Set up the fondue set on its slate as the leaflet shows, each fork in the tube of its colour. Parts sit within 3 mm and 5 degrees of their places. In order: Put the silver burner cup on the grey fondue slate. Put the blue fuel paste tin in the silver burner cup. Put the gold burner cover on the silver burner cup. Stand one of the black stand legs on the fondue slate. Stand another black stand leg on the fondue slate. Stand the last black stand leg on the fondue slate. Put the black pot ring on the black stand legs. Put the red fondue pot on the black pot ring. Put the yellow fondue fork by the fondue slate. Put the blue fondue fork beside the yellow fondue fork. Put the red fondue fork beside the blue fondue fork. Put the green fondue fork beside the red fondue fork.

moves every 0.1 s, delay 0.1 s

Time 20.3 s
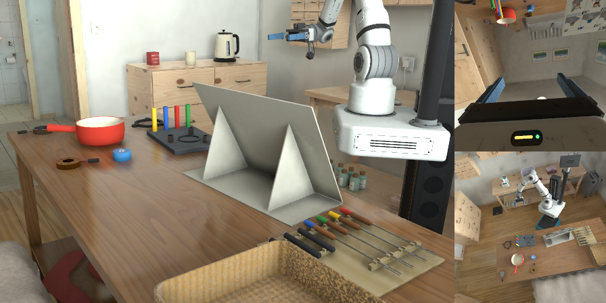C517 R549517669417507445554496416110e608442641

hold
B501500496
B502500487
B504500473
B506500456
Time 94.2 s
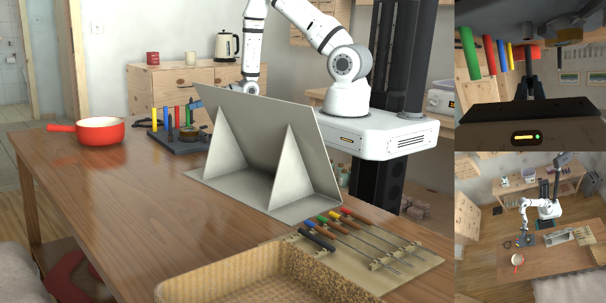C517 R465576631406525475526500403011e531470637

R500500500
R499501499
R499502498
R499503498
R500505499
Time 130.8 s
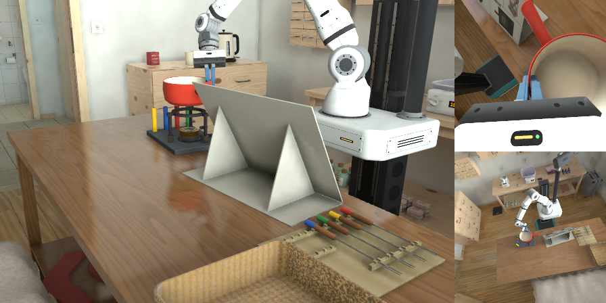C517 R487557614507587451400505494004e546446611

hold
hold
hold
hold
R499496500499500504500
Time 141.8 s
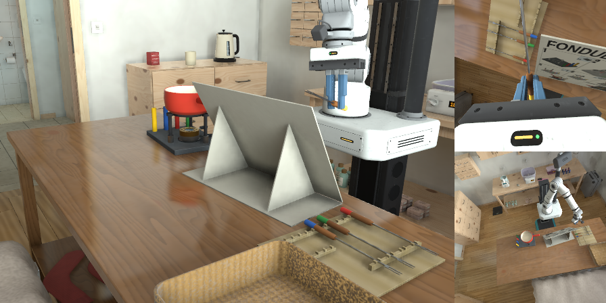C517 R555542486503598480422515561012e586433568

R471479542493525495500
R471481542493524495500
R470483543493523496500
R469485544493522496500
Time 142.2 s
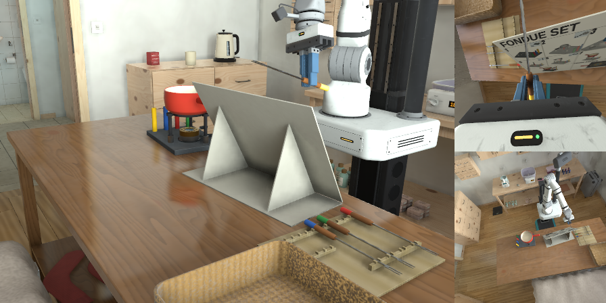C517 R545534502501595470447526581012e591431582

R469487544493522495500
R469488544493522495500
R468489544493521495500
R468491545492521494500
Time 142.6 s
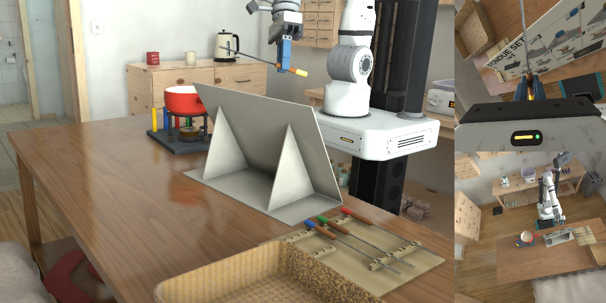C517 R530528524496590458482541589012e602431593

R468492546492520494500
R467493546492520495500
R468494546492520494500
R468495546492520494500
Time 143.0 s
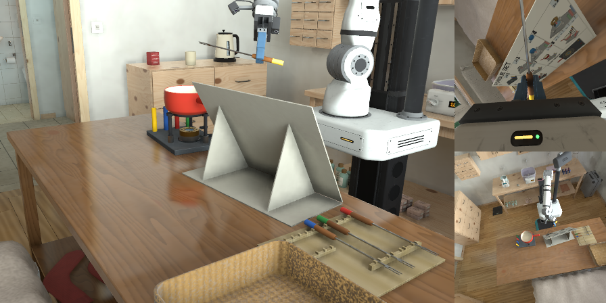C517 R517525543489585448514553584012e604431590

R467495546492519494500
R467496547491519493500
R468497547491519493500
R468498547491519493500
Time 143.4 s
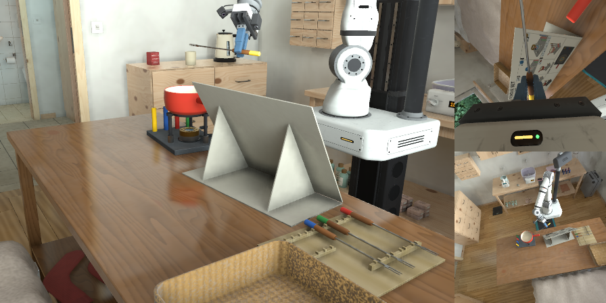C517 R506523561482579441539560570012e598430588

R469499548490519493500
R468500548489519493500
R468500548488519493500
R469501548488519493500
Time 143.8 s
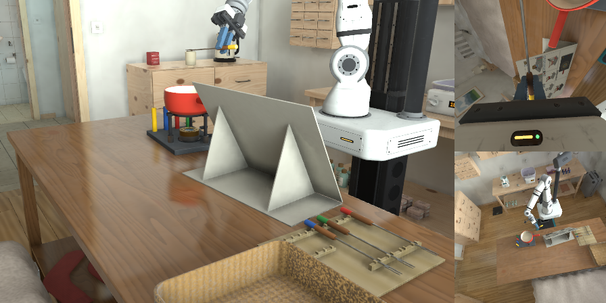C517 R491522584471570435564565541012e582431593

R470502549487519493500
R470503549487519492500
R470504549486519492500
R471505549485520492500
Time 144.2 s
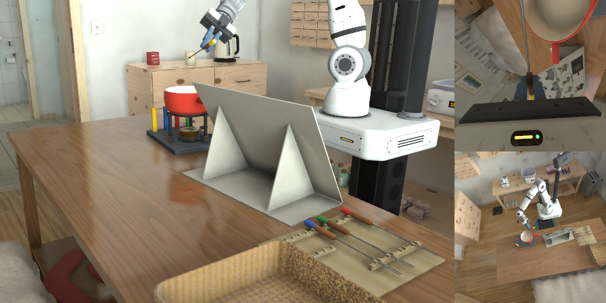C517 R480523603461562432578562512012e571434601

R473506549484520492500
R474507549482520492500
R474508550481521492500
R475510551480521491500
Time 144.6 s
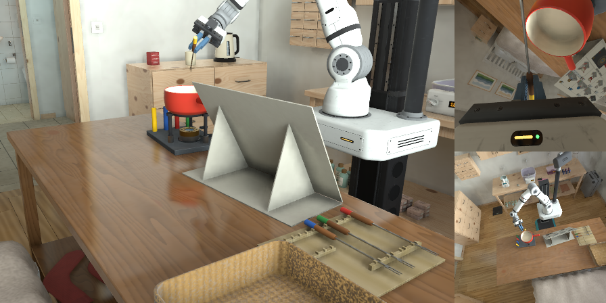C517 R469526624448550431583550473012e560441615

R477512550478520491500
R479515549476520491500
R481516545477519491500
R485515539478517492500
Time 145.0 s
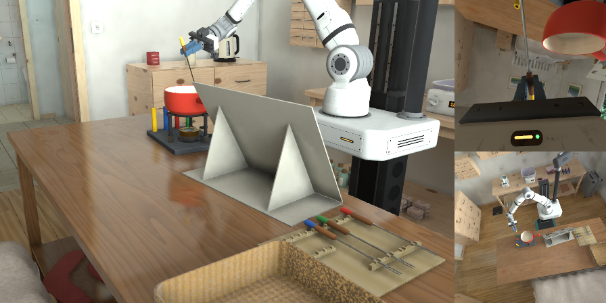C517 R458532648432534435573519434012e549454634

R490512529482513494500
R494509519488509497500
R497505510494505498500
hold
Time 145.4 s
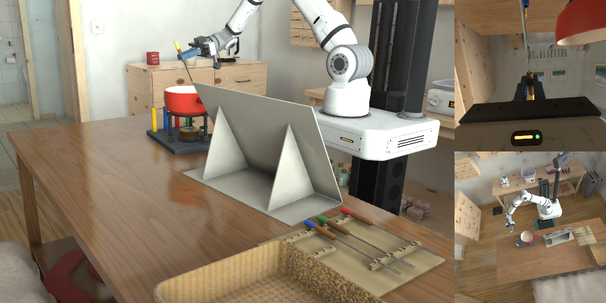C517 R455536657425526439563500422012e547460640

hold
hold
R496500497499500502500
R492500494497500503500
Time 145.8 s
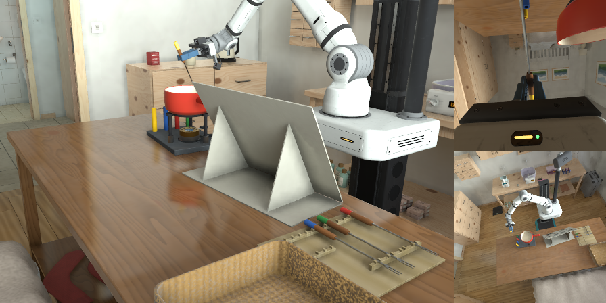C517 R455536657425526440563500422012e547460640

R485499489495500506500
R479499484493500508500
R476499481492500510500
R475499481492500511500
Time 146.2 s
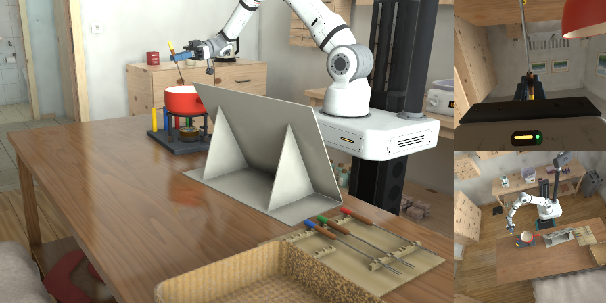C517 R448536652423514438563500422012e542463640

R475498480492500511500
R475499481492500510500
R476499482492501510500
R478499483492501509500
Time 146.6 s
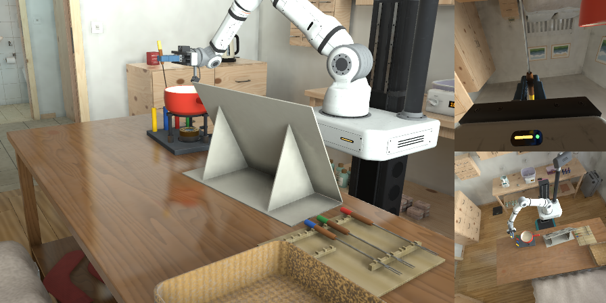C517 R436535643422492438562500422012e531472639

R484499487494500507500
R490499492496500505500
R496499496
hold
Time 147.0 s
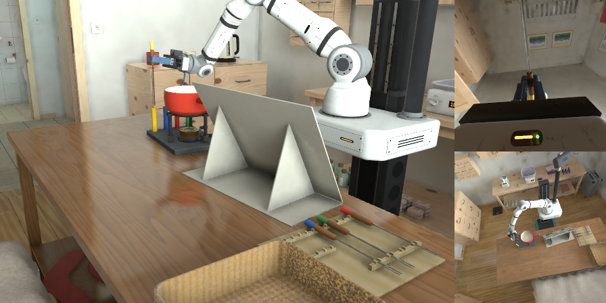C517 R431535639423482439562500422012e526476638

hold
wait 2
R499500501
hold
R499503501
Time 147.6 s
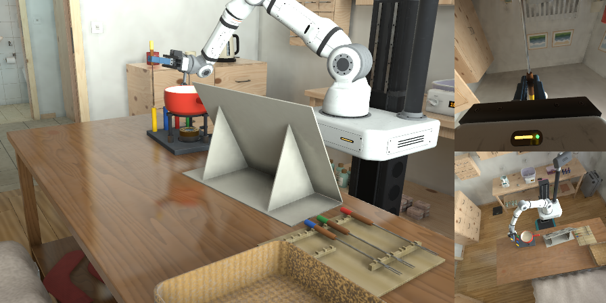C517 R430535639423482439562500422012e526477638

R500506500
R500507500
R500506500
hold
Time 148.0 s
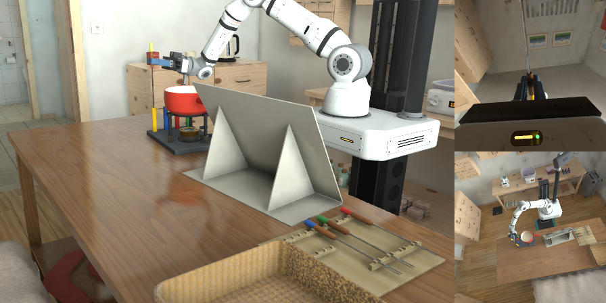C517 R430537639423482439562500422012e525478638

hold
hold
R500504500
R500510500
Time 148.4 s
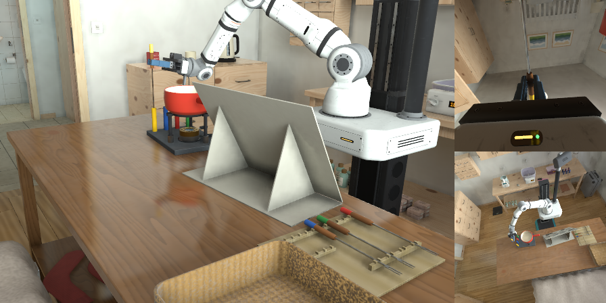C517 R430538639423482439562500422012e525479638

R500519500
R500525500
R500530500
R500530500
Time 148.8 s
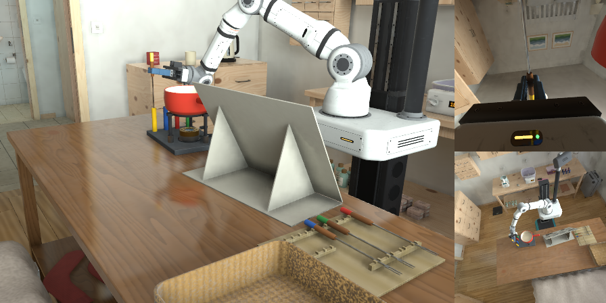C517 R430547639423482439562500422012e523484640

R500528500
R500523500
R500515500
R500508500
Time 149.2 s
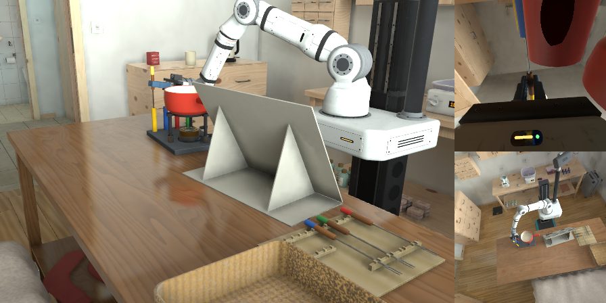C517 R430558639423482439562500422012e519493643

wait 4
R500501500
hold
hold
R500501501500500500518
hold
hold
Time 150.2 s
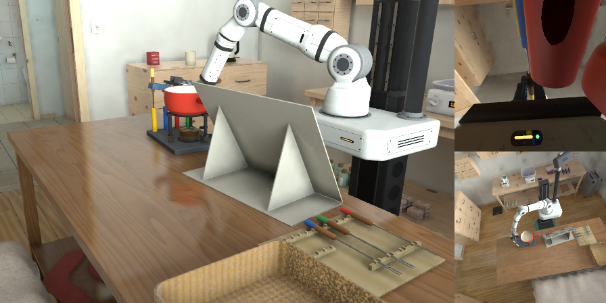C517 R430559639423482439562500422012e519494643

hold
hold
hold
hold
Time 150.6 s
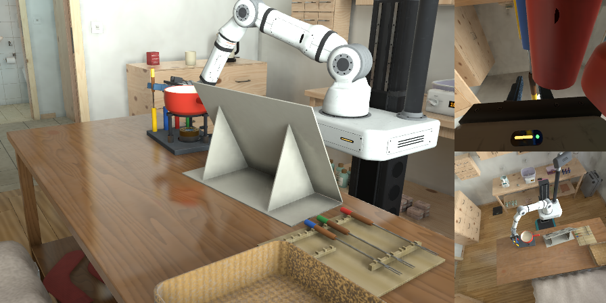C517 R430559640423482439562500422030e519494643

hold
R501500500
R503498502
R506496505
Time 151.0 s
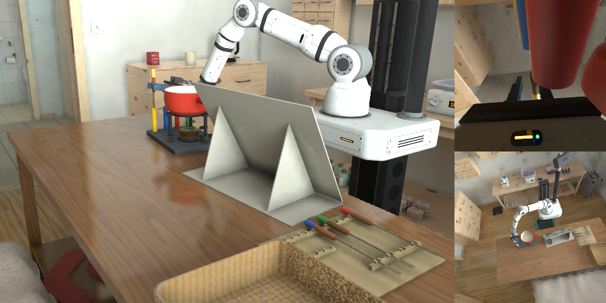C517 R431559640423482439562500422030e519494643

R511491508501500500500
R517485509503499501500
R523477504508498502500
R528471498512497503500
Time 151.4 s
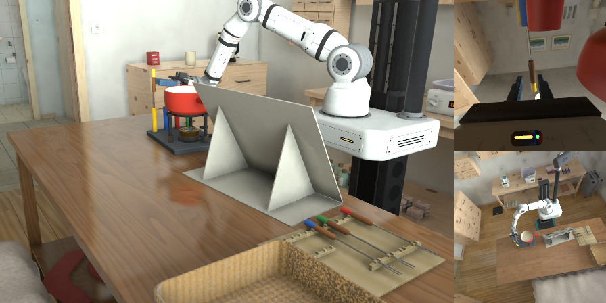C517 R438553643424484437563505423030e524487645

R531465489517495505500
R531463481520493507500
R530464473523491507500
R529467466524490508500
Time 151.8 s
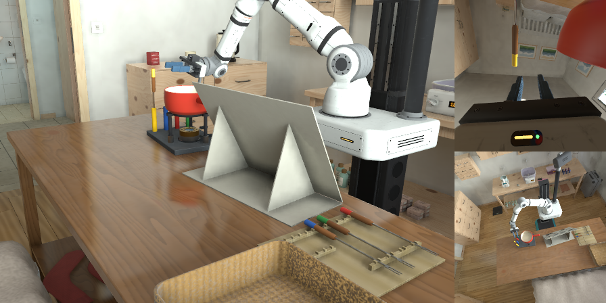C517 R451538635431497428568532434030e535467639

R526471460523489509500
R523475456522488509500
R520480452522487509500
R518484448522487509500
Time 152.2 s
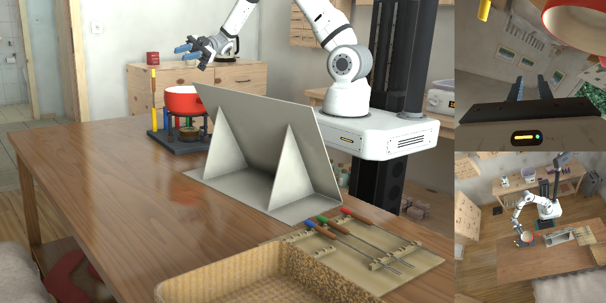C517 R461527617443515419570559461030e546451625

R516489446520487509500
R514492446519486509500
R512495446518486509500
R511498446517486509500
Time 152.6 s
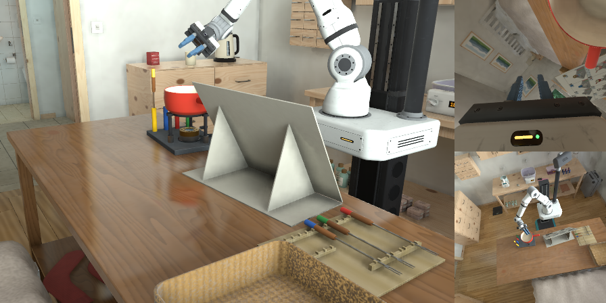C517 R466524596454530416567574490030e552444613

R510501445516486509500
R509503445515485509500
R509504445515485508500
R509506446514485508500
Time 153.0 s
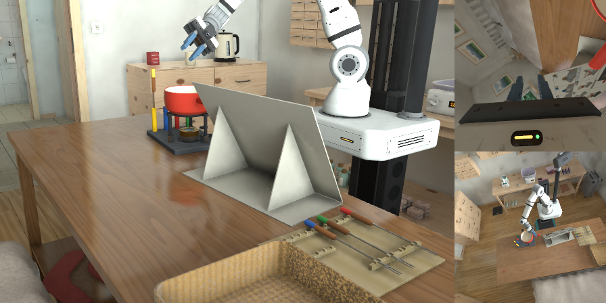C517 R471525569469547417553581526030e558438598

R509507446513485509500
R508509447513484509500
R508510447512484509500
R508511447512484509500
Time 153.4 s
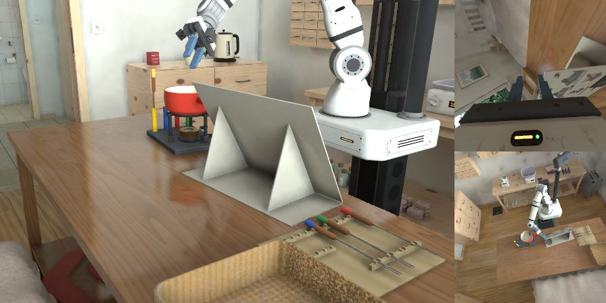C517 R474529546481559422533579552030e559437589

R509512447512483509500
R510513447511483509500
R510514448510483509500
R511516449510482509500
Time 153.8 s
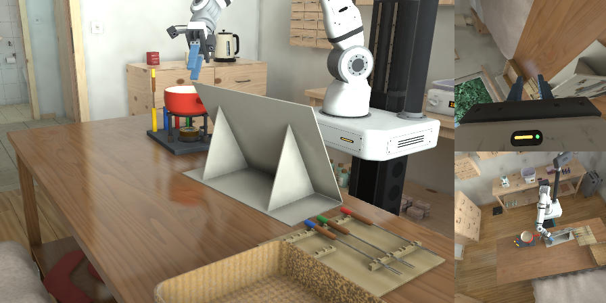C517 R478535523491571430506571570030e557438580

R512517450510481510500
R513517450510481510500
R514517450510480509500
R514518451509480509500
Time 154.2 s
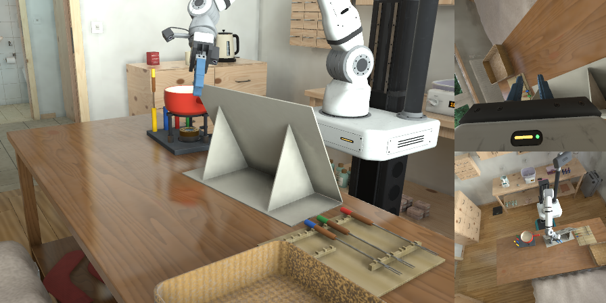C517 R482541504499579439479560577030e554441571

R515519452509479509500
R517520452509478509500
R519521453508477510500
R520522455508477510500
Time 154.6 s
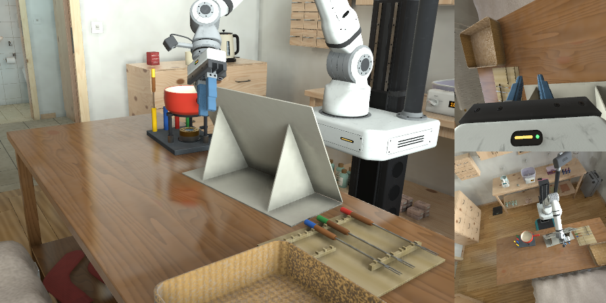C517 R489550483505587451447544573030e550446558

R522522457509476509500
R524523457509475509500
R527525459508474509500
R529525462508473509500
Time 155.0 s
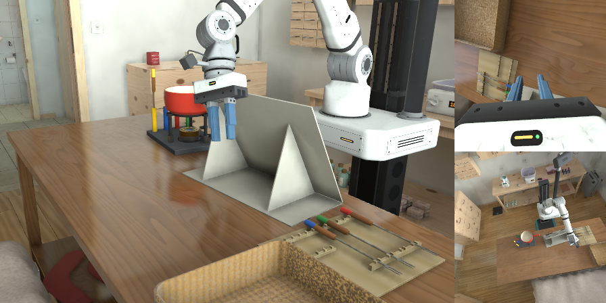C517 R500562462509594468416524548030e549457538

R532525466508473509500
R535526469509472508500
R538527473509472508500
R540527478509472508500
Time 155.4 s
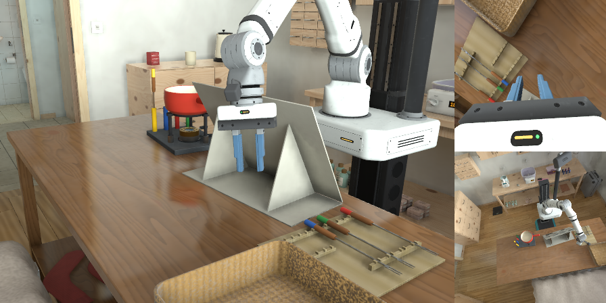C517 R512572450507598483402510516030e552464527

R543527484509472507500
R545526489509472506500
R547525496509473506500
R548524502508475505500
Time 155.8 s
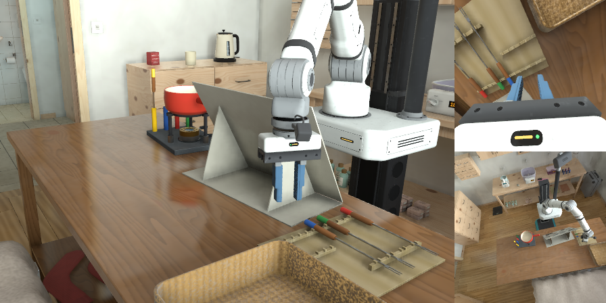C517 R530583443501600499403501474030e560471515

R544520506507479504500
R537516508507483503500
R526511507505488502500
R516507506503493501500
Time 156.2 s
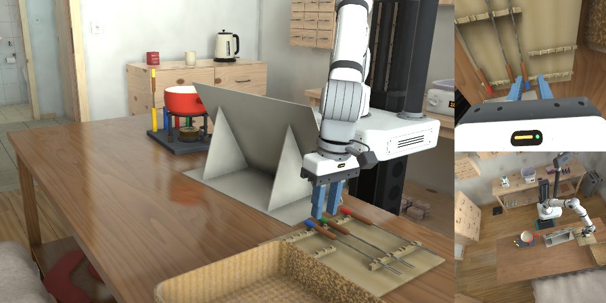C517 R548591445494599509415500447030e571473509

R507503503
hold
hold
hold
R500504501
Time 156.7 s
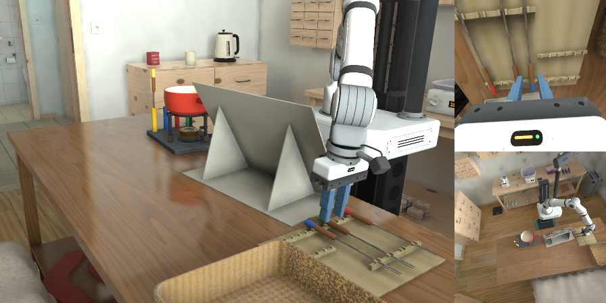C517 R551593446493599510417500444030e574474508

R501509502
R500516502
R498520501
R497520501
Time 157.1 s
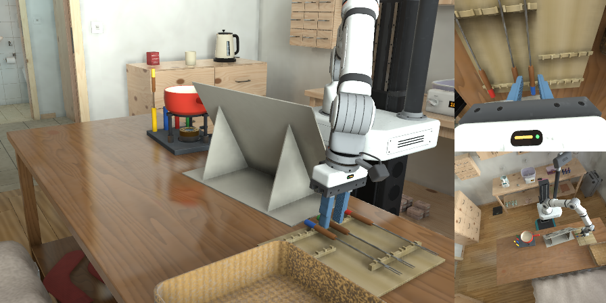C517 R551599447494599510417500444030e573477506

R498517501
R500512501
R500508501
R500504500
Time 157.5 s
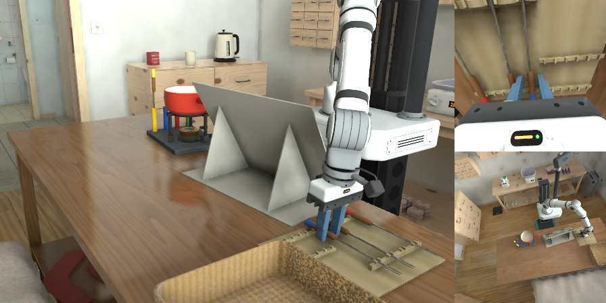C517 R550605447494599510417500444030e572480504

hold
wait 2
R500499500500500500470
hold
hold
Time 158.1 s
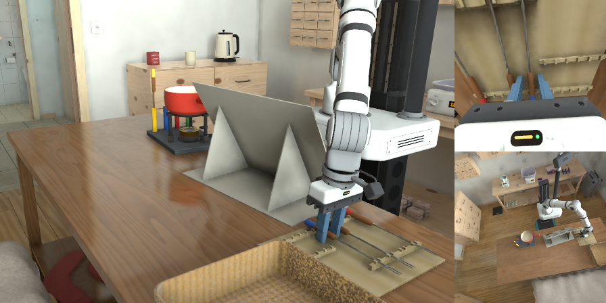C517 R550605447494599510417500444026e572481504

hold
hold
hold
R500499500
R500496501
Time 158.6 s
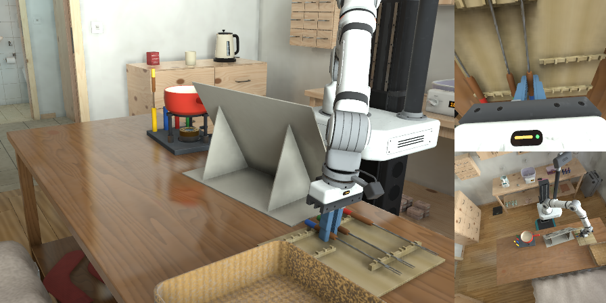C517 R550605447494599510417500444012e572480504

R498490500499501500500
R494483498499502500500
R486477496498505499500
R476473494496509498500
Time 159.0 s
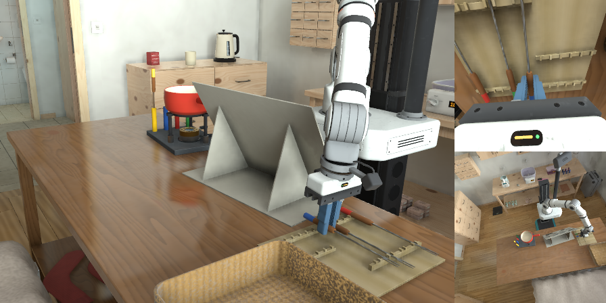C517 R547598446494599509415500447012e571477507

R466469494494513497500
R459468496492516496500
R455469500491519495500
R454470505491520494500
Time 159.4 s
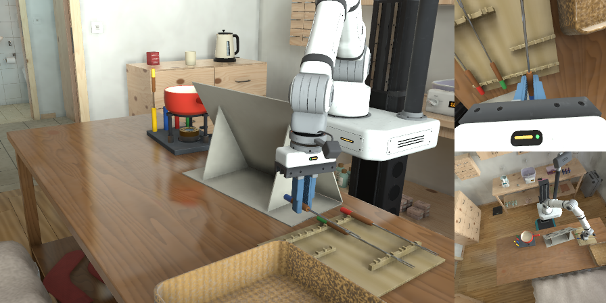C517 R530585445501600498405500468012e562471514

R455471510492521494500
R456472515492522493500
R457473520492522493500
R458475525492523493500
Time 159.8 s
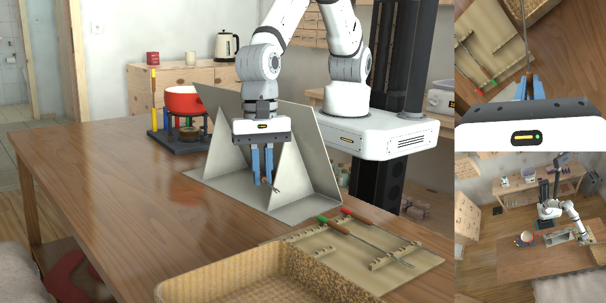C517 R514575450507599486400507496012e554467522

R460476529492523493500
R462477532493523492500
R463478535493523492500
R465479537493522492500
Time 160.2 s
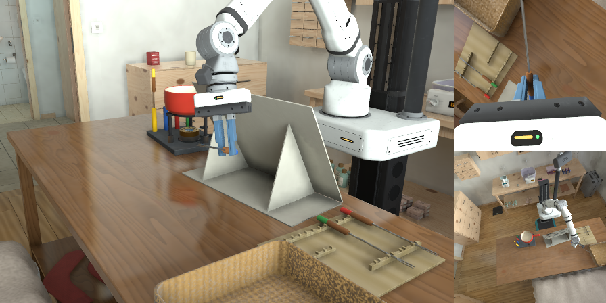C517 R495563465511595469408521532012e545459539

R467480539493522492500
R468481541493522492500
R469482543493521492500
R471482544493521492500
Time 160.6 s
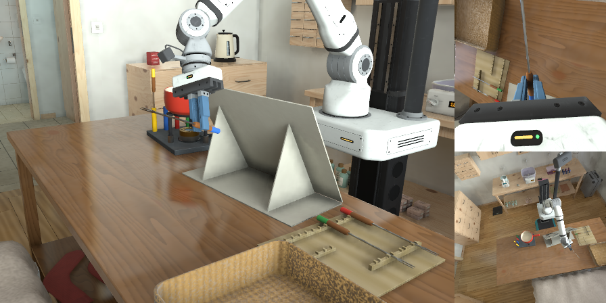C517 R481555483509589456426536557012e542453552

R472482545493521492500
R473483546492521492500
R474484547492520492500
R475484547493520492500
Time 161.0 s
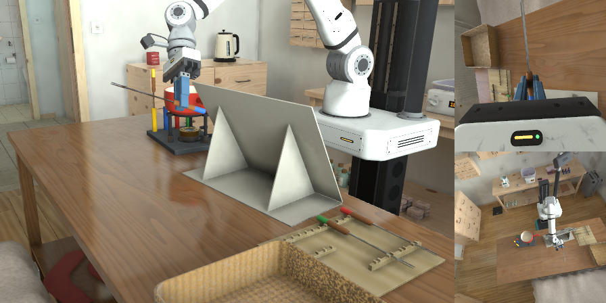C517 R471548500505583445448549570012e541450562

R476484548493520492500
R478485549492519492500
R478485549491519492500
R479485549491519492500
